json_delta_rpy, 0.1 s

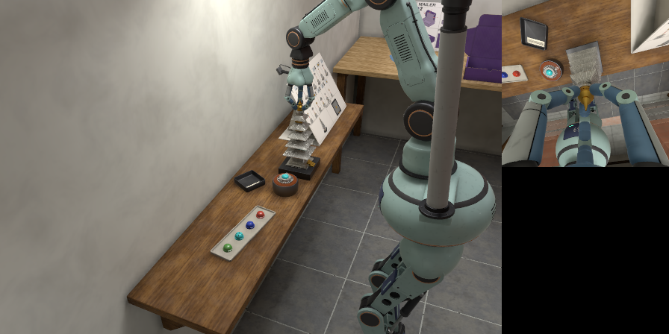R 438 -139 277, 0 0 -100, -69 -72 0, 20, tips 0 -18 146, 17 6 146, -16 8 146. Base. Camera -70 1236 961, 39 -74 -54, -90 -44 -5

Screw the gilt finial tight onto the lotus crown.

{"arm": {"rotation": {"roll": 0.0, "pitch": 0.0, "yaw": -11.9}, "grip": 0.04}}
